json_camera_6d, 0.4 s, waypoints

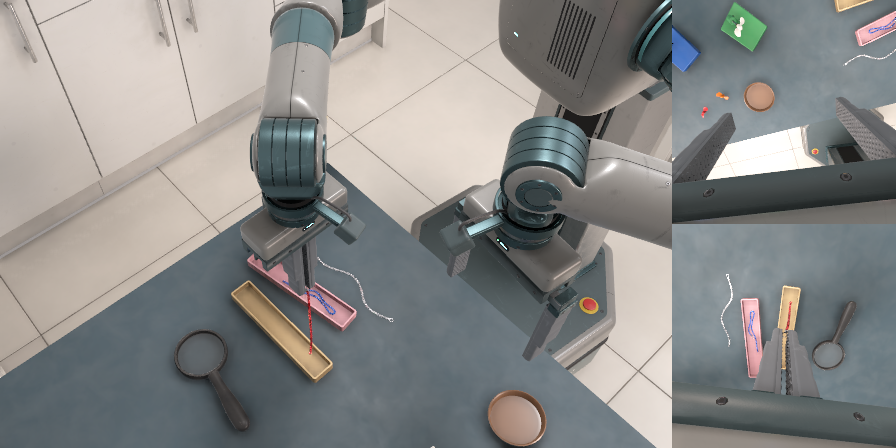R -46 77 943, 1 59 81, -74 55 -39, 6. L 192 99 844, 1 59 81, -56 -67 49, 128. Camera 1017, 0 -59 -81
{"right": {"position": [-0.046, 0.077, 0.943], "rotation": [0.672, 0.594, -0.442, -0.741, 0.548, -0.389], "gripper": 0.006}, "left": {"position": [0.192, 0.099, 0.844], "rotation": [-0.828, 0.455, -0.328, -0.561, -0.666, 0.491], "gripper": 0.128}}

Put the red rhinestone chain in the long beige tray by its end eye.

{"right": {"position": [-0.053, 0.085, 0.938], "rotation": [0.674, 0.595, -0.437, -0.739, 0.543, -0.399], "gripper": 0.000}, "left": {"position": [0.192, 0.099, 0.844], "rotation": [-0.828, 0.455, -0.328, -0.561, -0.667, 0.491], "gripper": 0.128}}
